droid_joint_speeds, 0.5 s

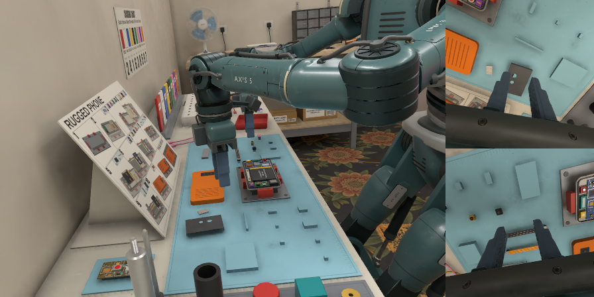R joints 52 44 -61 112 -115 99 -121, 413 -184 81, 1 1 -100, 0 100 1, 40. L joints 74 36 -78 89 77 -92 64, 505 175 109, -1 1 -100, -22 98 1, 29. Torso joints 370. Base. Camera 497 817 408, 0 -94 -35, -100 3 -9

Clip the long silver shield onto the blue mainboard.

[-0.09, 0.56, 0.15, 0.10, 0.20, -0.17, -0.37, 0.64, -0.12, -0.50, -0.11, -0.75, -0.14, 0.28, 0.02, 0.74, -0.001, 0.000, 0.000, 0.000]
